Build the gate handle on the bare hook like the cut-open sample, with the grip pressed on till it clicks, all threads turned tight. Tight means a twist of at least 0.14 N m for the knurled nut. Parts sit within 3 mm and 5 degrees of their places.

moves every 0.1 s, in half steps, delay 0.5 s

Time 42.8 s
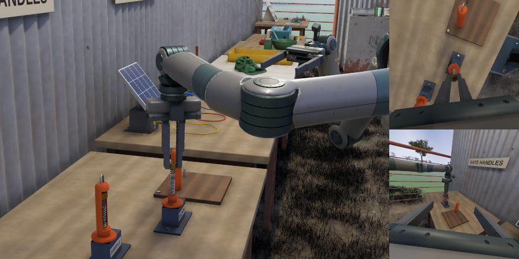C517 R570571666430521431430501571128e644636708 L489615555500600499599500515020e536557485

L503500500501650498500
L503500500501650498500
L503500500500650500500
L503500500500648500500
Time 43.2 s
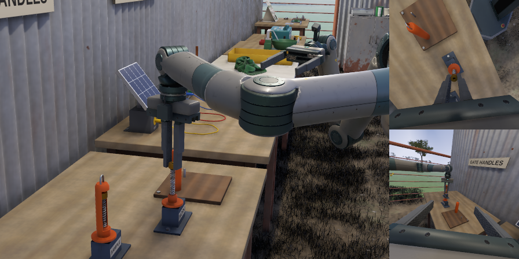C517 R570571666430521431430501571128e644636708 L489615555500600499578500437020e536557485

L503500500500642500500
L503498500501602498500
L503498500501558498500
hold
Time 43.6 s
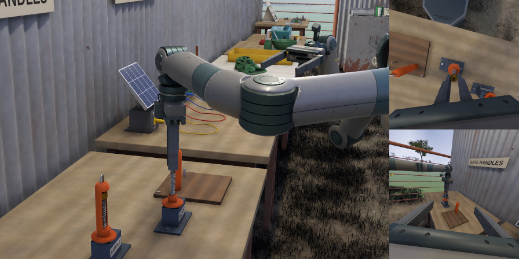C517 R570571666430521431430501571128e644636708 L489615555500600499505499400020e536556485

hold
hold
hold
L503498500500454500510
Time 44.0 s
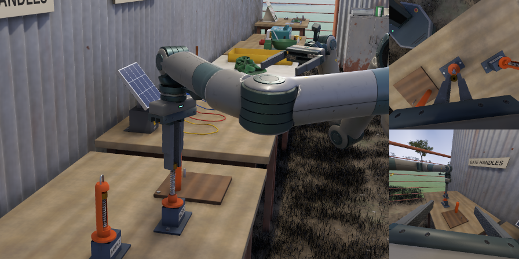C517 R570571666430521431430501571128e644636708 L489615555500600500430500428020e536556485

L503498500500408500509e500496500
Re500500497 L503498500502370501500
L501498498502358501500e500498500
L502498497500354500500
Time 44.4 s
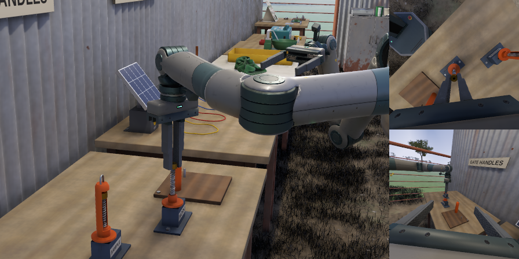C517 R570571666430521431430501571128e644636708 L489615555500600500427500432020e536556485

L502500497500354500500
L501500498500354500500
L501498498500354500500
L503498500500352500500
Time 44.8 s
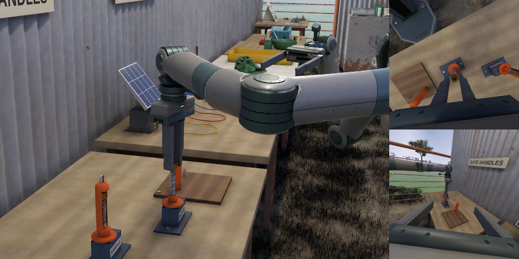C517 R570571666430521431430501571128e644636708 L489616555500600500467500406029e536555484

L503498500502352501500
L503498500502352501500
L501498498502354501500
L501498498500354500500
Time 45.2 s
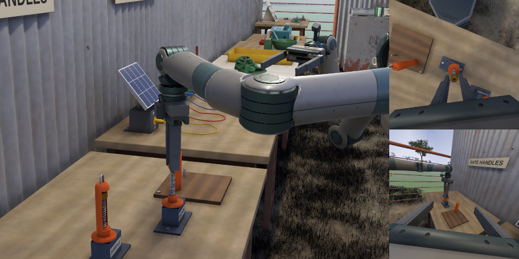C517 R570571666430521431430501571128e644636708 L489616555500600499537500407029e536556485

L501498498500354500500
L503498500500352500500
L503498500500352500500
L503498500500352500500
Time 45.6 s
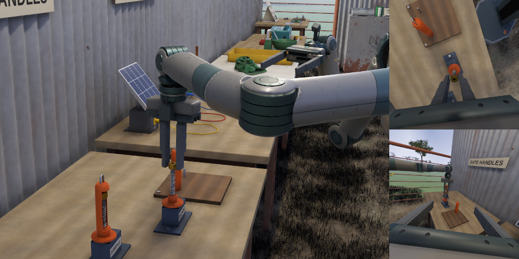C517 R570571666430521431430501571128e644636708 L489616555500600500593500464029e536557485

L501500498500354500500
L501498498500354500500
L501498498500354500500
L501498498500352500500e499502504
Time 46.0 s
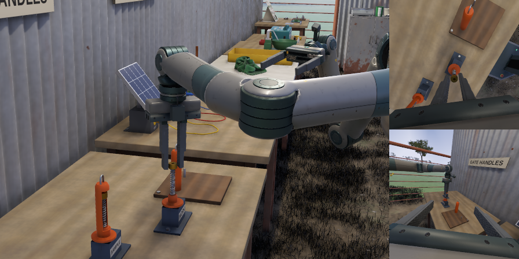C517 R570571666430521431430501571128e644636708 L489615555500600500585500553029e536558485

L503498500499352502500
L503498500499352502500
L504500498500354500500
L502500497500354500500
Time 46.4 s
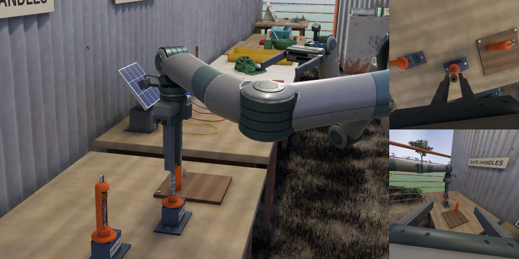C517 R570571666430521431430501571128e644636708 L489616555501600500528500596029e536559485

L501498498500354500500
L501498498500352500500
L503498500500358500500
L503498500500390500500
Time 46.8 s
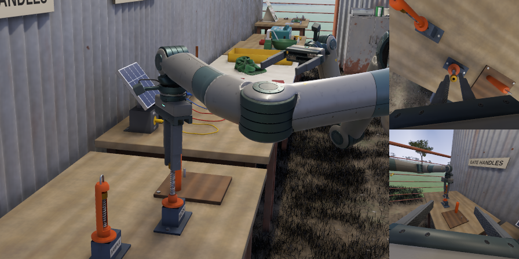C517 R570571666430521431430501571128e645636706 L489616555500600500440500580029e537560485

L503498500500436500483
L501498498500512500500
L501498498500578500500
L501498498500622500500
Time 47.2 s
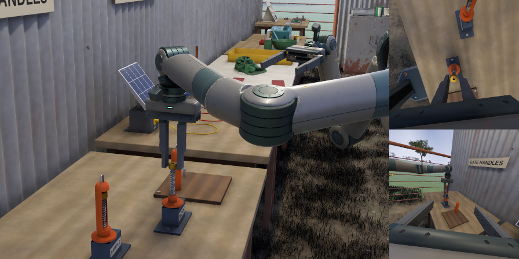C517 R570571666430521431430501571128e645636706 L489616555500600500402500520029e537561485

L502498497500642500500
L501498498500646500500
L501498498500648500500
L501498498500648500500
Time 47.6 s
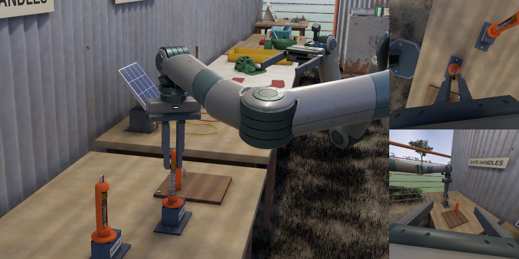C517 R570571666430521431430501571128e645636707 L489616555500600500403500476020e537562486

L501498498502650501500
L501498498502650501500
L501498498502650501500
L503498500502648501500
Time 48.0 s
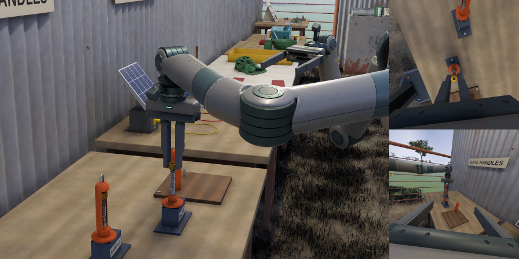C517 R570571666430521431430501571128e645636707 L489616555501600500412500547020e537561486

L502498501502648501500
L502498501502648501500
L502498501502650501500
L503498500502650501500
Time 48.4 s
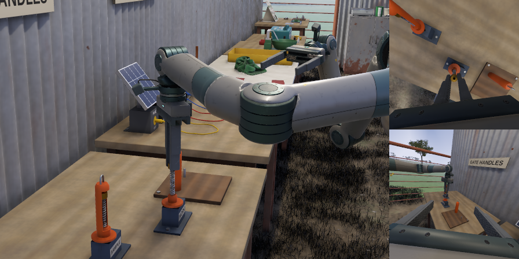C517 R570571666430521431430501571128e645636707 L489616555501600500475500597020e537560485

L503498500500650500500
L503498500501648498500
L502498501501648498500
L503498500501648498500
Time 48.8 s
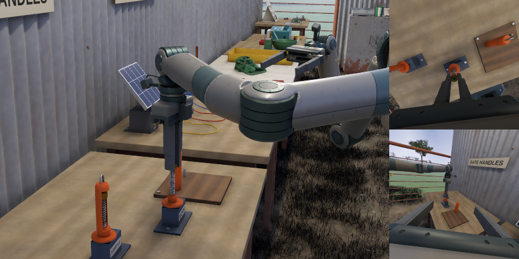C517 R570571666430521431430501571128e645636706 L489616554500600499563500577020e536559485

L503498500501650498500
L503498500500650500500
L503498500500650500500
L503498500500648500500
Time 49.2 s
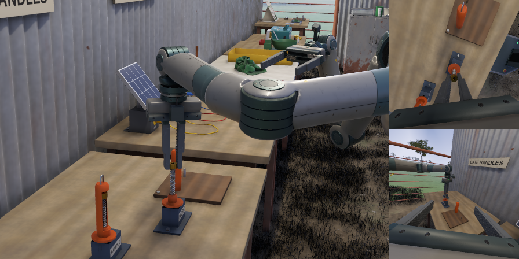C517 R570571666430521431430501571128e645636707 L489616555500600499600500505020e536558485

L503498500501648498500
L501498498501648498500
L501498498501650498500
L503498500500650500500
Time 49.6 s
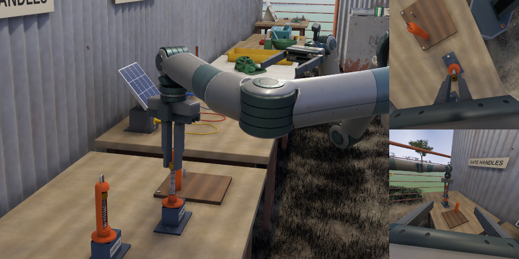C517 R570571666430521431430501571128e645636707 L489616555500600500577500437020e537557485

L503498500500642500500
L503498500500602500500
L503498500500558500500
hold
